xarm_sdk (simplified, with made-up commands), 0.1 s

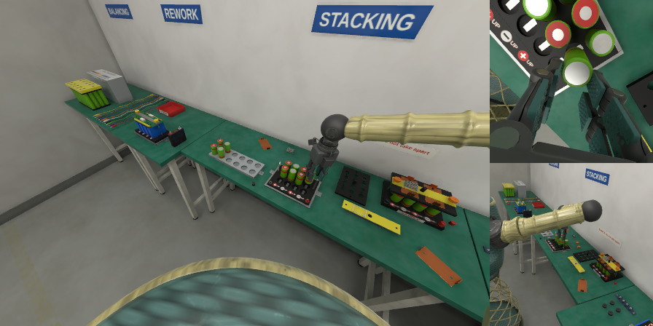R 637 -203 122, 0 0 -100, 24 -97 0, 31. Camera 131 13 644, 70 12 -70, 17 -99 0
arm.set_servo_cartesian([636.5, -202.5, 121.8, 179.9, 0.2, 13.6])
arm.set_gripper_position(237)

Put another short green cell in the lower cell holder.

arm.set_servo_cartesian([637.2, -202.9, 113.0, 179.9, -0.3, 13.6])
arm.set_gripper_position(170)
